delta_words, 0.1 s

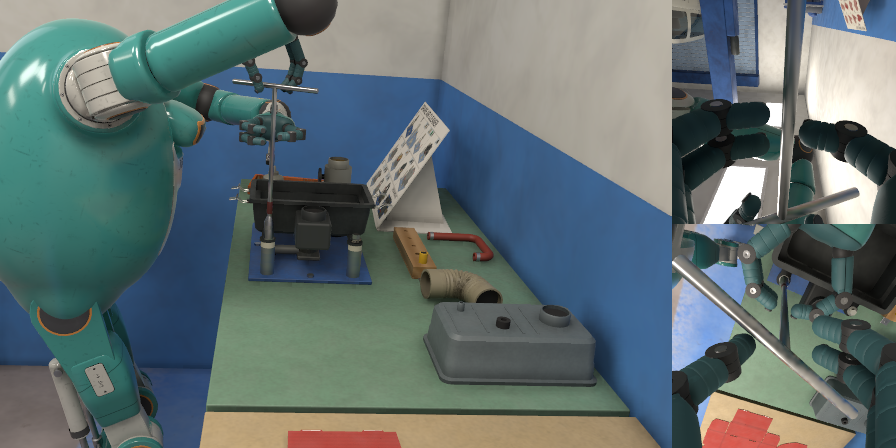R -104 185 1335, 0 100 0, 86 0 52, 40, tips 0 -29 145, 12 28 147, -12 28 147. L -103 284 1326, 5 -1 -100, 100 0 5, 18, tips 0 18 129, 12 -17 130, -12 -17 131. Base. Camera 572, 2 32 95, 100 -7 0

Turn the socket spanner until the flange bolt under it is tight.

R right 3 away 1 cw 29 open 1t500500500i500500500m500500500 L right 0 close 1t500499500i500500500m500500500 B500500500
